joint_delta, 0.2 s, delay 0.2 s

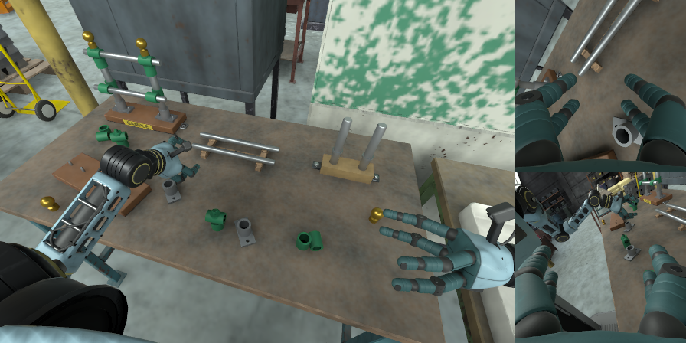R joints 3 29 1 117 113 -88 54, 365 -104 245, -12 98 -15, 90 5 -44, 112, tips 19 -66 131, 19 66 131, -19 66 131, -19 -66 131. L joints -20 35 20 125 30 -60 51, 485 410 122, 76 9 -64, -43 -67 -60, 55, tips 19 36 131, 19 -36 131, -19 -36 131, -19 36 131. Torso joints 751. Base. Camera 124 32 609, 61 26 -75, 40 -92 0

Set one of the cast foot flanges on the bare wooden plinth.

L437448683416829423474501t500501500i500499499m500500499r500500499
